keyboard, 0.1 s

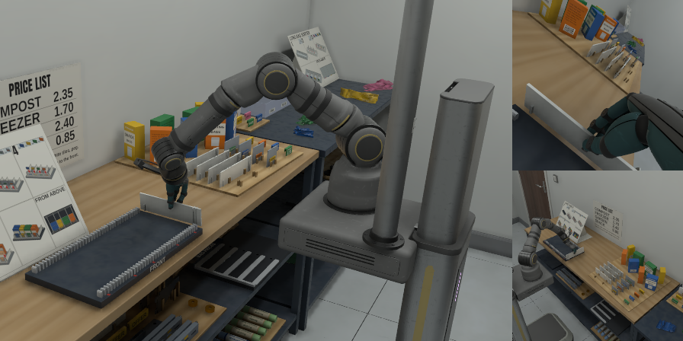R -176 693 1504, -18 98 9, 43 0 90, 0, tips 12 32 105, 18 44 105, 3 44 105. Base. Camera 757, 2 36 93, 100 -6 0

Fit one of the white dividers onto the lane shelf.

-
